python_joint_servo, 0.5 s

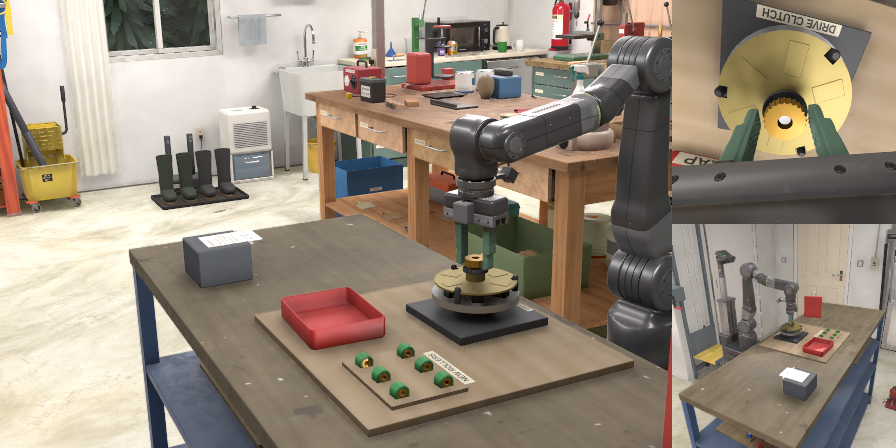R joints -12 14 85 0 81 170, 467 22 1210, 0 0 -100, -39 92 0, 47. Torso joints 527. Base. Camera 1196 1336 1705, -32 -91 -27, -94 34 -3
arm.servo_j([-0.214, 0.238, 1.484, 0.002, 1.418, 2.959])
arm.gripper.move(0.047)
torso.move(0.527)
base.move(0.000, 0.000, 0.000)

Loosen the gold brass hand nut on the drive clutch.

arm.servo_j([-0.213, 0.238, 1.484, 0.004, 1.419, 2.959])
arm.gripper.move(0.000)
